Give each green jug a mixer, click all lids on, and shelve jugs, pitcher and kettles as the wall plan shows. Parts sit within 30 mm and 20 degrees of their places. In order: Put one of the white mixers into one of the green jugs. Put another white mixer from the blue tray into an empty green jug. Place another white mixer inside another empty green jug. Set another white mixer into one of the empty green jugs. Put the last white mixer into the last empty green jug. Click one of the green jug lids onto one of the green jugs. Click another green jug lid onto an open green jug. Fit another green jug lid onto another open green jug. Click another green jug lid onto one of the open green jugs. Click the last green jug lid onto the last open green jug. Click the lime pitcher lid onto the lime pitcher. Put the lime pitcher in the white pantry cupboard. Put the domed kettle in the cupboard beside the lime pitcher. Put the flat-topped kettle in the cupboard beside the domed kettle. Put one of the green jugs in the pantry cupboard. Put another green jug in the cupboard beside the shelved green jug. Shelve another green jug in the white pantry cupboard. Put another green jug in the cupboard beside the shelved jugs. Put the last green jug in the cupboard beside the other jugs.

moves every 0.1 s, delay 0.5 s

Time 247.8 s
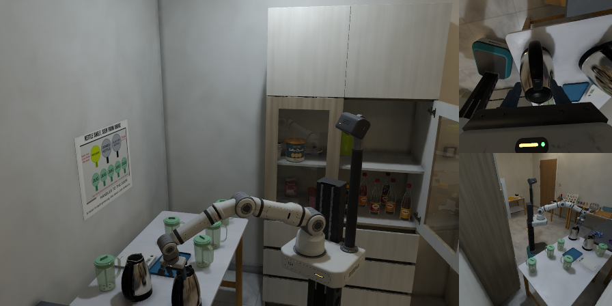C516 R434757637513593535406500533060e510671649

R500505502
R501512505
R503522509
R504528511
R504532513
R504532512
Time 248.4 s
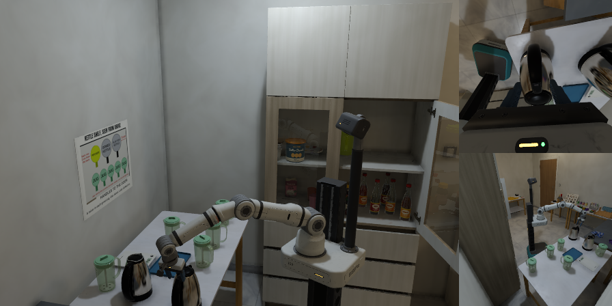C516 R434758636512593535406500533060e509674648

R504525510
R503516506
R501508503500500500500
hold
hold
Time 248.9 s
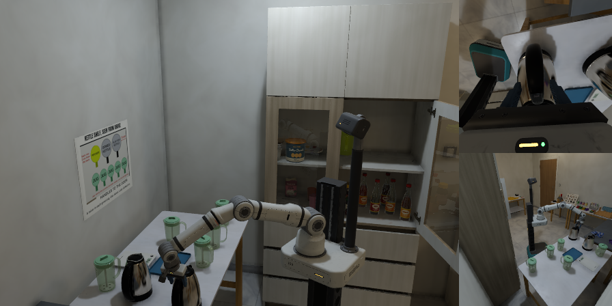C516 R435767640512593535406500533060e508676650

R501500501500501500460
R501500501500501500460
R501500501500500499460
R501500501500500499490
R500500501500500500460
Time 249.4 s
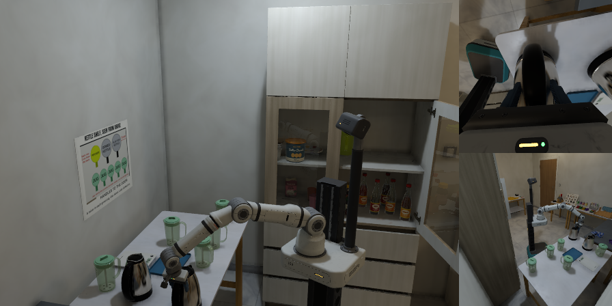C516 R436777644512593535406500533060e506678651

hold
hold
hold
hold
hold
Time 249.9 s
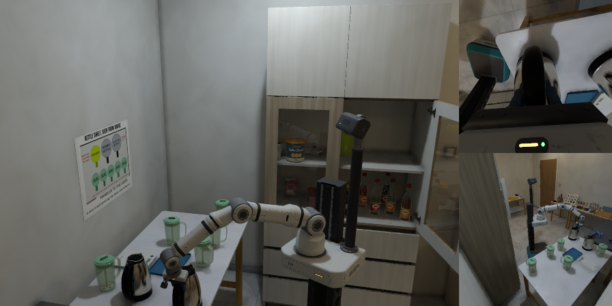C516 R436777644513593535406500533033e506678651

hold
hold
R501500500
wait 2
R501494500
R501486501
R502471503
R505459507501498500500
R513454516502495500500
R521457526502492500500
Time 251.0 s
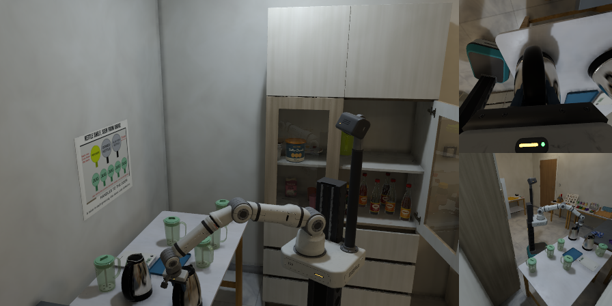C516 R436777644512593535406500533033e506678651

R527462533501490499500
R530467535501490499500
R529471533501490499500
R526475529502491499500
R519481521502494499500
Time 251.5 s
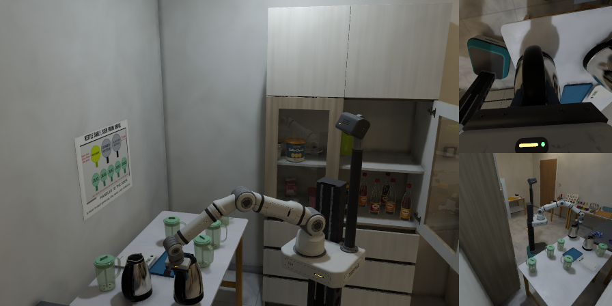C516 R439762648510593535404500529033e511665653

R512488513502496499500
R505494506
hold
hold
hold
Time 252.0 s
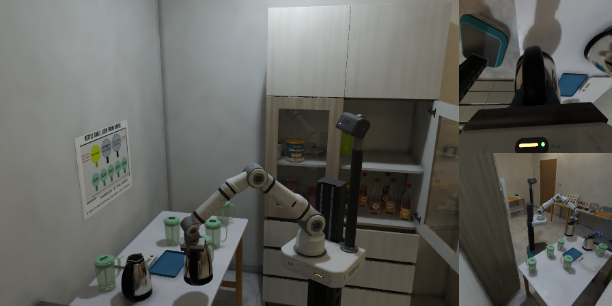C516 R453747664504593536401500511033e525641663

R504494504502499500500
R508489509502497500500
R516482519502494500500
R524477526502492500500
R529472532502491499500
R532469535501490499500
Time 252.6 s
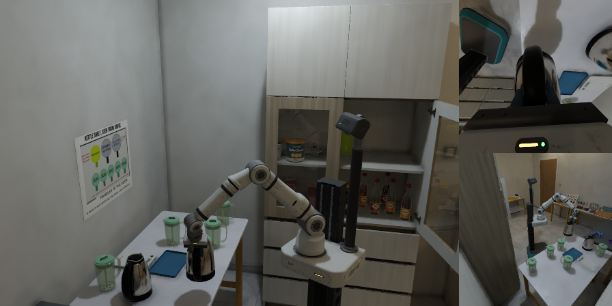C516 R455745667504593537400500509033e528637665

R533468535501489499500
R534468535501489500500
R534468534502490500500
R534469533502491500500
R535470533502491499500
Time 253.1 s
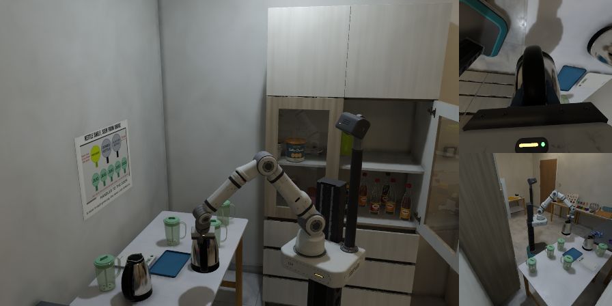C516 R464737677499593538400500498033e538627671

R536471534501491499500
R536471534501492500500
R536471533502492501500
R536472533502493500500
R537472533502494500500
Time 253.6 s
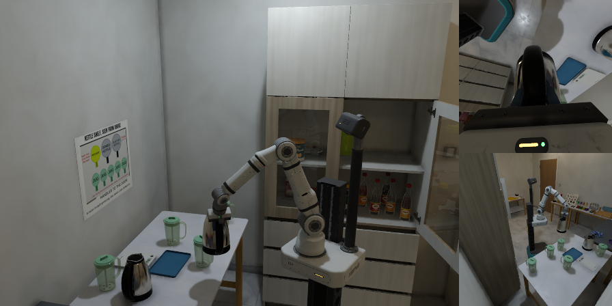C516 R481722694492593537402500479033e562614680

R537473533502495500500
R538473533502495500500
R539473532501496500500
R539472531501496500500
R540472528502497500500
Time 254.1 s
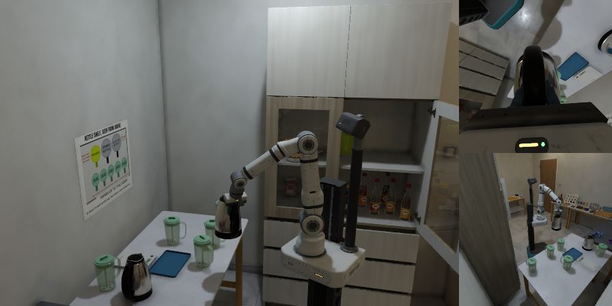C516 R499708712487593535407500464033e589608684

R541471526502497500500
R542470524502498501500
R543469522502498501500
R544468518502498501500
R545467514
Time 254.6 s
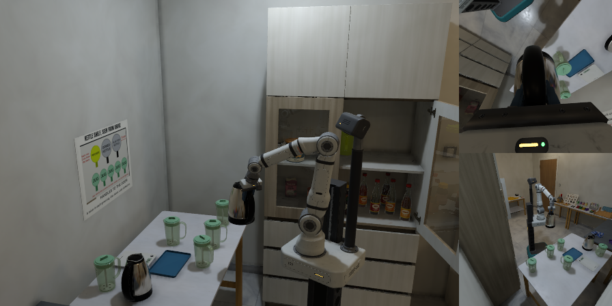C516 R519695729484593533411501455033e612609678

R545467509
R545466505502500500500
R545464499502501500500
R543463494501502500500
R539465489502504501500
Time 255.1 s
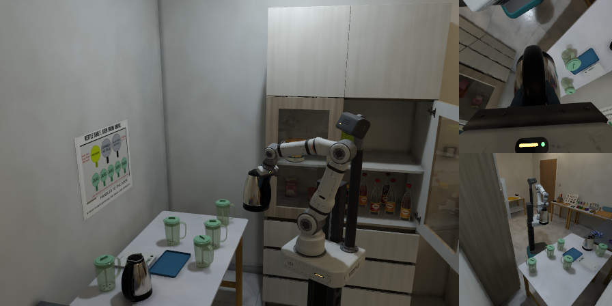C516 R542680740482593532413500450033e624614661

R533469487502505501500
R523476488502505501500
R514484491
R506492497502502501500
R502496499
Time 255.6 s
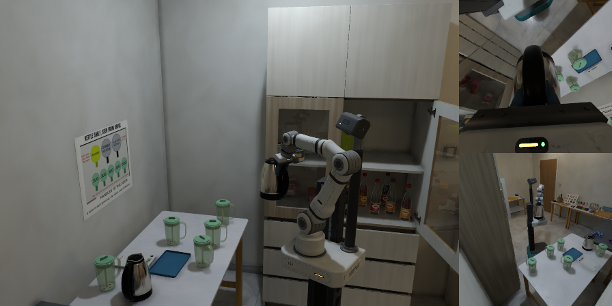C516 R566664741482593532413501450033e620621640

hold
R499497500
hold
B498500498
R500498500501500501500 B493500495
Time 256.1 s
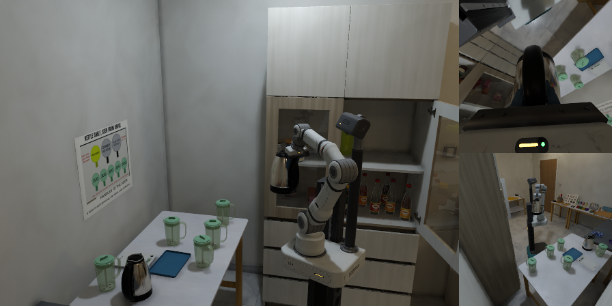C516 R577654736484593534410501456033e614625630

B488500491
B484500485
B479501477
B474501471
B469501468
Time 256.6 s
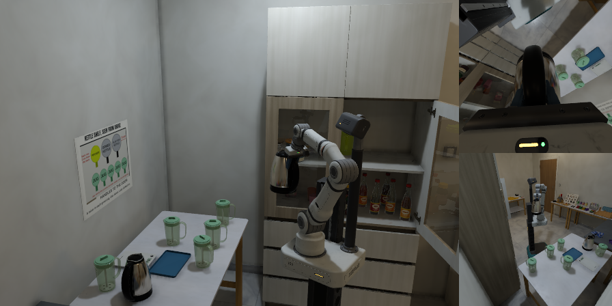C516 R577654736484593534410501456033e615625630

B465501464
B460502460
B457502457
B454503455
B452503452
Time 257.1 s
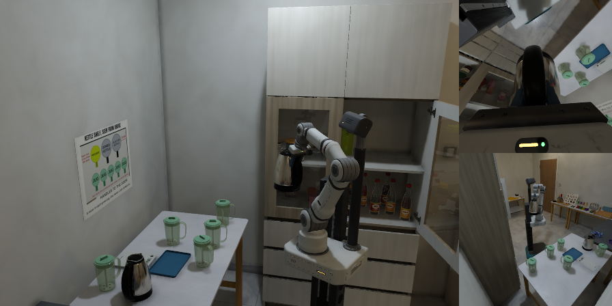C516 R584654743485593535409501459033e619625637

R500498500 B449504450
B447505449
B445505448
B444506449
B443506450
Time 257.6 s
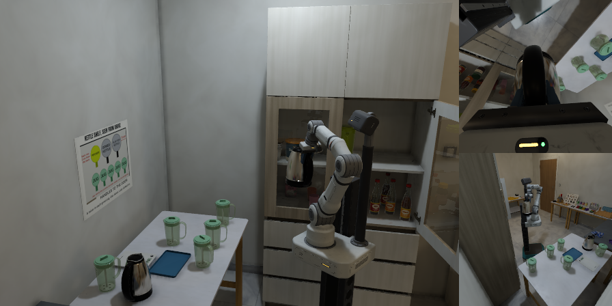C516 R603654761488593536405500468033e627625651

B443506452
B443507455
B444507457
B445507462
B447507466
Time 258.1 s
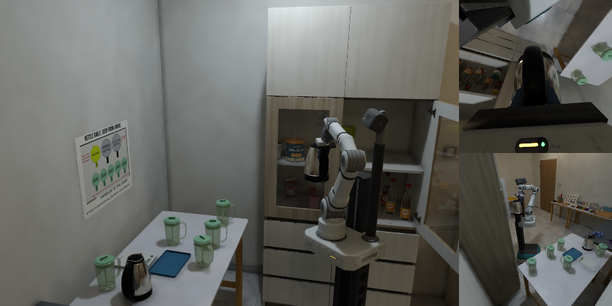C516 R632654781494593537401500483033e638625669

B448508467
B450508469
B452508471
B455508473
B459508476
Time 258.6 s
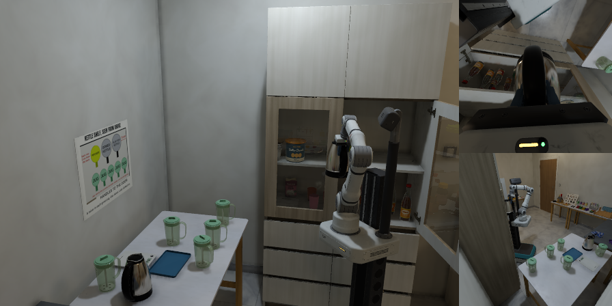C516 R666654798501593538400500500033e653625686

B464508479
B469508483
B473509487
B477509492
B482509495
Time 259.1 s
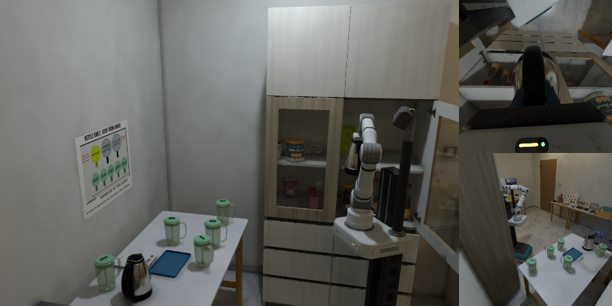C516 R696654807505593537401500513033e669625698

B488510500
B493510503
R498498499
hold
hold
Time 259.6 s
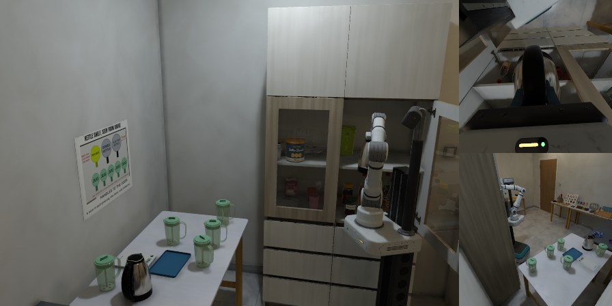C516 R716654812509593537402500522033e679625706

hold
hold
hold
hold
hold
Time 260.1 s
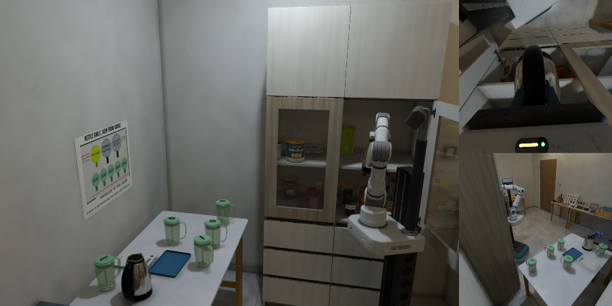C516 R721654813509593537403500523033e683625707

R501498505 B500500500
R503498513
R508497528
R509497539
R509497548
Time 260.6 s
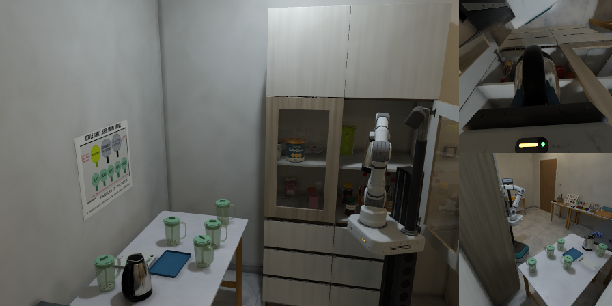C516 R721654813509593537403500523033e683625707

R512497552
R513497554
R512497555
R512497555
R513496554
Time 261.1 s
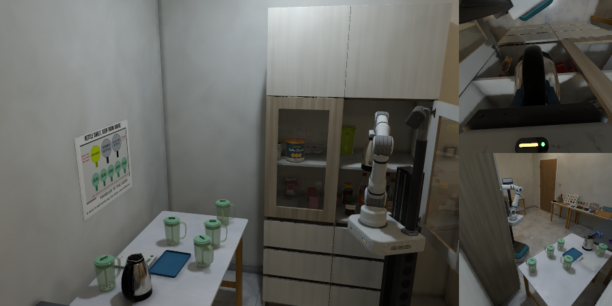C516 R724654825509593537403501523033e688620715

R513496553501501500500
R512496553
R512496553
R512497552
R512497550
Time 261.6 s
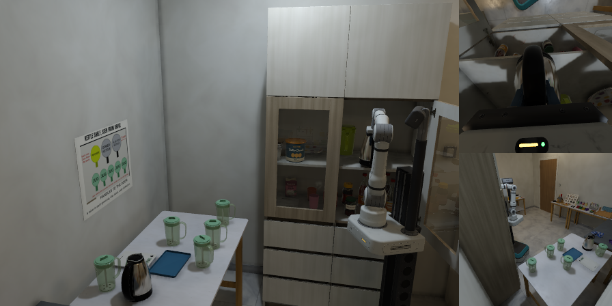C516 R730654853509593536403500523033e698610740

R511498548
R511497547
R511497546
R511497545
R510498544
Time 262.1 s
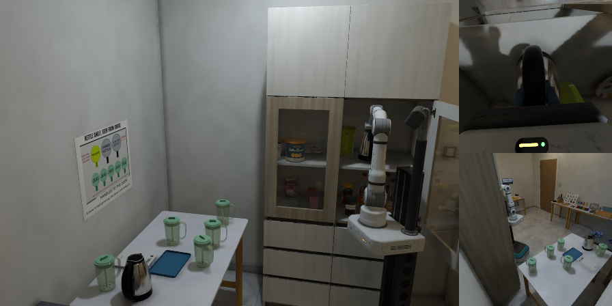C516 R737653881509593536403500524033e706608767

R510497544
R510497543
R509500537
R506504527
R503506514
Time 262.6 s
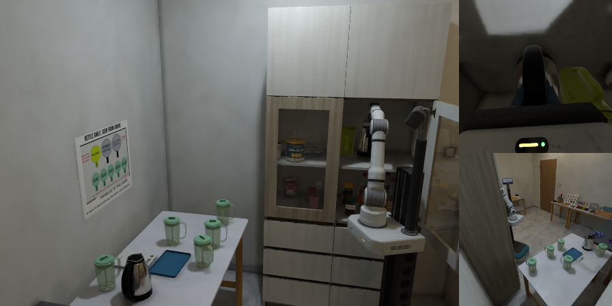C516 R743653902509593536403500524033e712613792

R501509504501500500527
R500506500
hold
hold
hold
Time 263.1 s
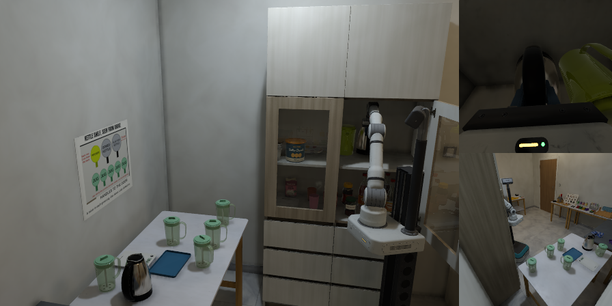C516 R747656923509593536403500524033e718624813

hold
hold
hold
R498500493
R496499484
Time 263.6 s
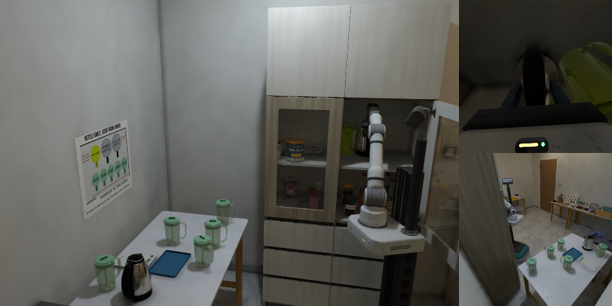C516 R748658924509593537403500524060e718625814

R493497469
R490497458
R487500448
R486503444
R486506443
R486508443
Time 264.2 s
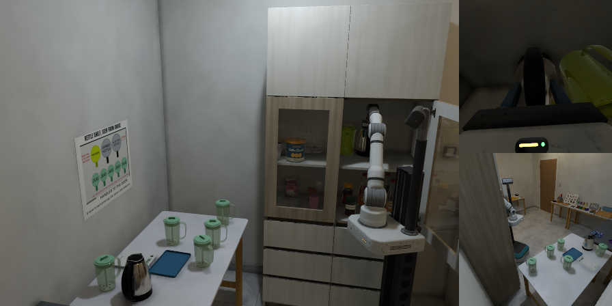C516 R747658921509593537403500524060e717622811

R486509443
R486509443
R487509444
R486510445
R479514448496501502500
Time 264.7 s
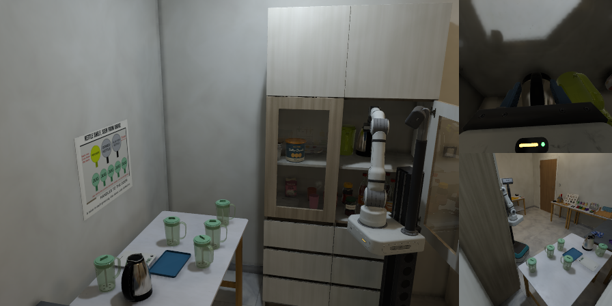C516 R741658898509592537403500524060e710611783

R471520455492502503500
R462525471490504503500
R455528486489506502500
R450528494492507500500
R449527495496507499500
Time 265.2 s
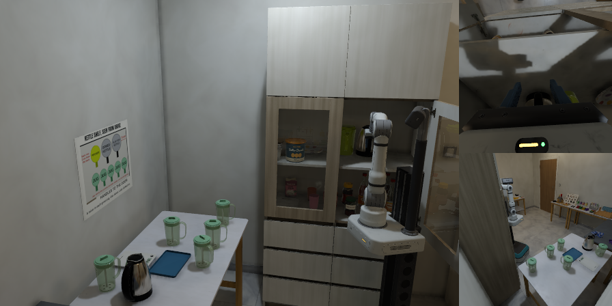C516 R733663867509592537403500524060e702608754

R449526492500505500500
R449525489502504502500
R449525488503504503500
R449526487503504503500
R449526488502503503500
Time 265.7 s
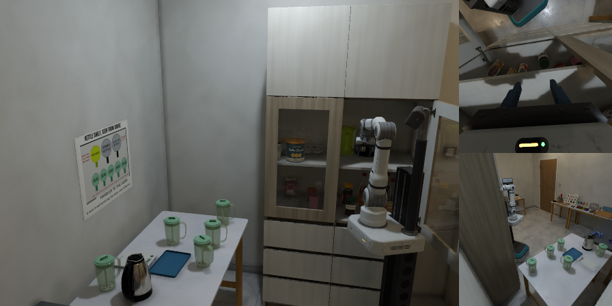C516 R713675853509597523405501532060e703609746

R449527489502504502500
R449527491502505501500
R449527491502505499500
R449526492502505498500
R449527493502506498500
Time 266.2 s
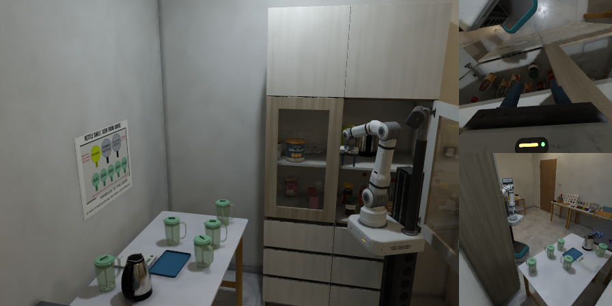C516 R687689847510596525408499540060e708609746

R449527493502506498500
R449527493502506498500
R452525494503506498500
R457523495503506498500
R469517496502504499500
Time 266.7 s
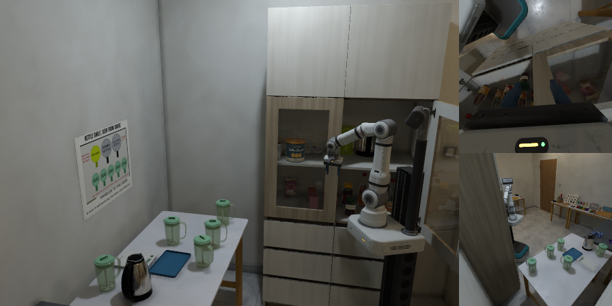C516 R661703841513595527412498548060e705608758

R480511497502503499500
R491505499501501500500
hold
hold
hold
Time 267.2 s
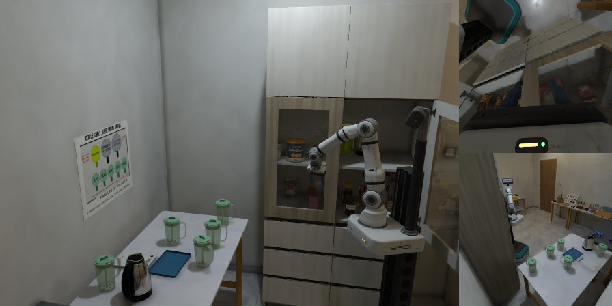C516 R637716838521593529418500557060e687610773

hold
B502500501
B505500502
B508500503
B512500506
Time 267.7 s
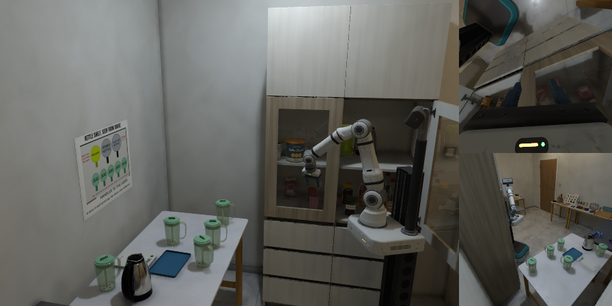C516 R631719837522593530419500559060e681611775

B516500509
B519500511
B522500512
B526500514
B530500515
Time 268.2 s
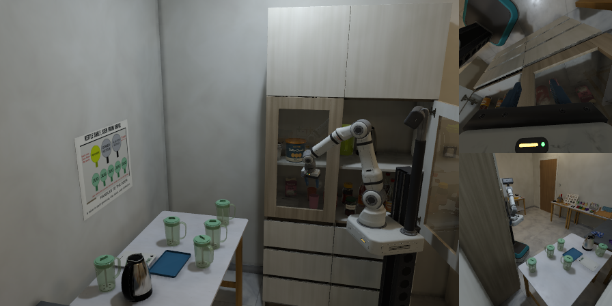C516 R630719837522593530419500559060e680611775

B533500517
B536501519
B539501521
R499500499 B541501521
B543501522
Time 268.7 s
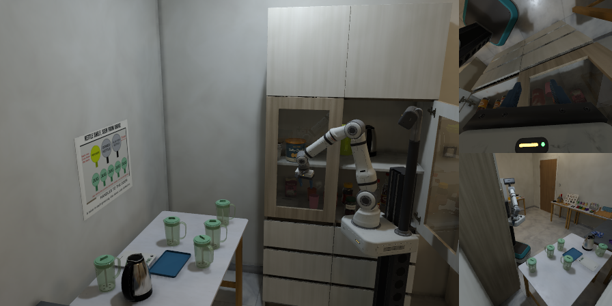C516 R618719833521593531418500557060e669611772

B546501523
B549502525
B551502526
B552502526
B553503525
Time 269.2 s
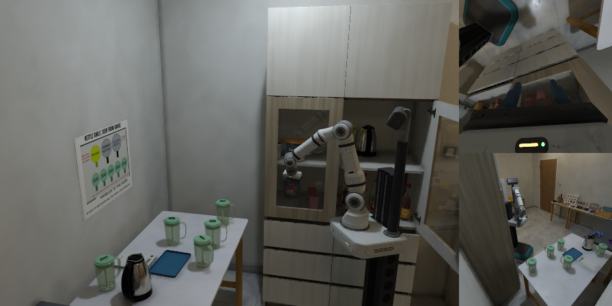C516 R596719824520593532415500553060e650611766

B555503525
B556503525
B557503523
B558503523
B559504522
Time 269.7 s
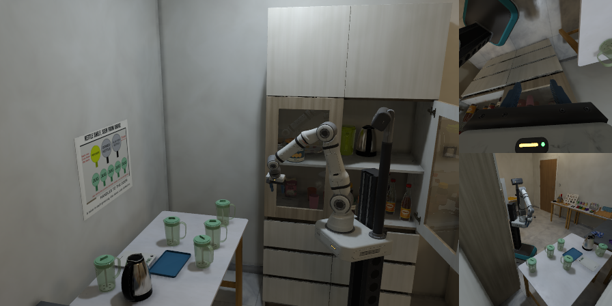C516 R570719812518593533412500548060e625611756

R500500499 B559503521
B558503520
B558504519
B558504518
R500500500 B557503516
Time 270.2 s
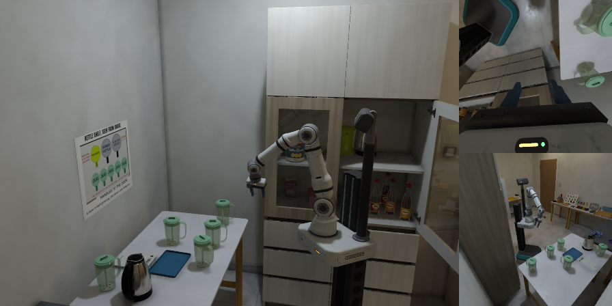C516 R538719794515593534409500541060e598611743

B556503515
B555504516
B555504516
B553503515
B551503513
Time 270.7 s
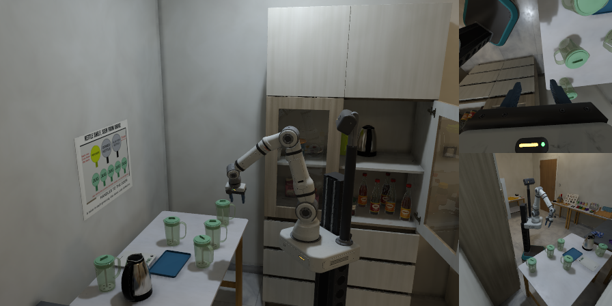C516 R506719772512593535405500532060e570611727

B549504513
B547504511
B545503508
B542503506
B540503505
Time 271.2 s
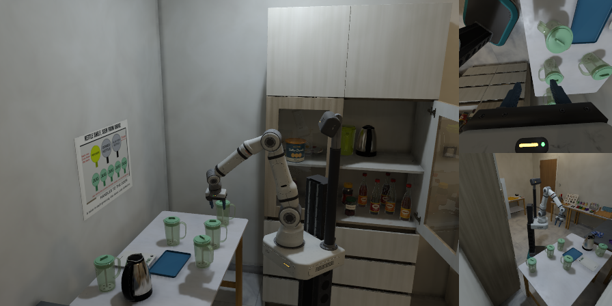C516 R476719748509593536403500525060e545611710

B536503504
B533503502
B530503501
B527503499
B523503498
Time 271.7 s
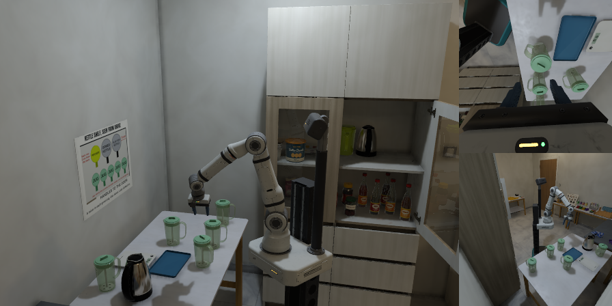C516 R454719728507593537402500518060e526611695

B519503497
B515504498
B512504498
B509504499
hold
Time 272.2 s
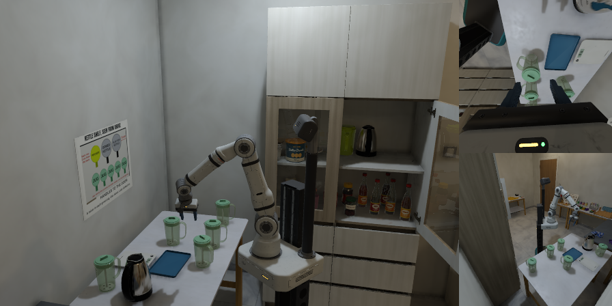C516 R439719713505593537401500514060e513611683

hold
hold
hold
hold
R495503497 B500500500
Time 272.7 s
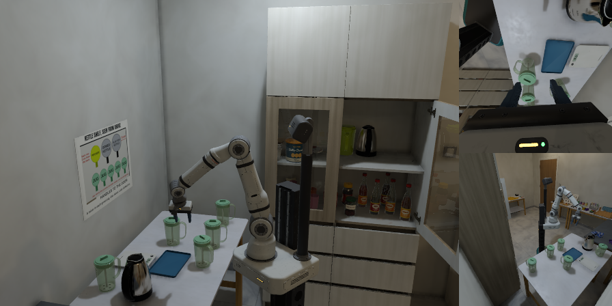C516 R433719708505593537401500513060e507611678

R488506493
R476512485500501499500
R466517480499502499500
R460521476
R456523473500501500500
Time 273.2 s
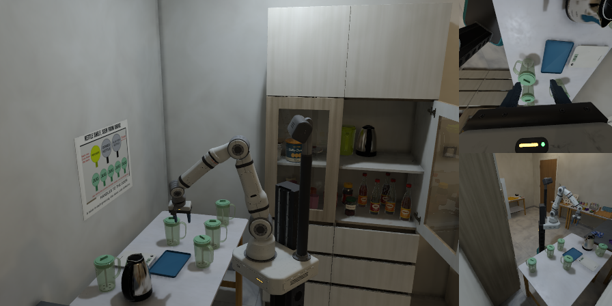C516 R433719708505593537401500513060e507611678

R455524471500502500500
R454524471
R455524472500502501500
R455524472500502501500
R456525472500502501500
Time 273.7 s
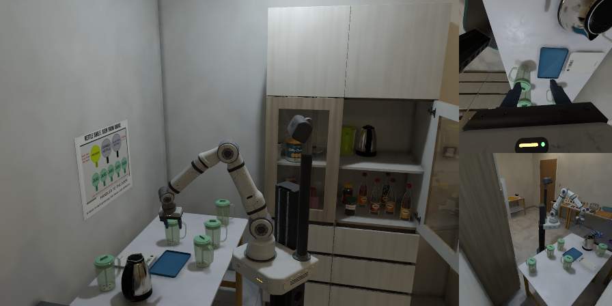C516 R422725701507593536401501515060e492616676

R455525472500502501500
R456525472501502501500
R456524471501502501500
R460524472500502502500
R466523474500502502500
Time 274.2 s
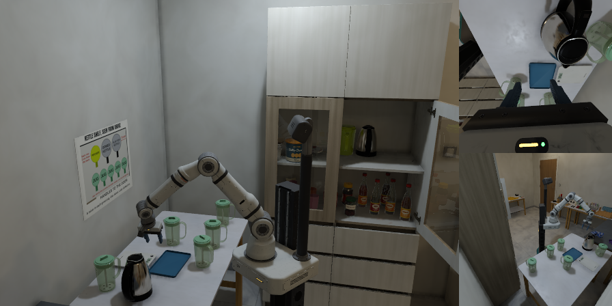C516 R397739685508593537402502519060e469631670

R477518480
R486513487499501500500
R494506494
R499502499
hold
